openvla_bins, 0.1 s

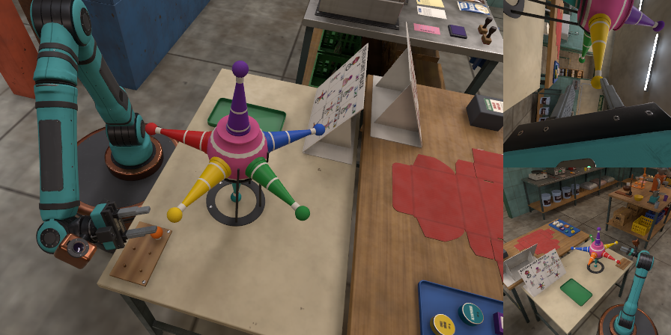R -256 131 810, 99 -16 -4, -16 -89 -43, 48. Base. Camera 928, 6 -64 -77

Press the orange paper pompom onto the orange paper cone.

123 130 135 115 124 131 111 128 128 128
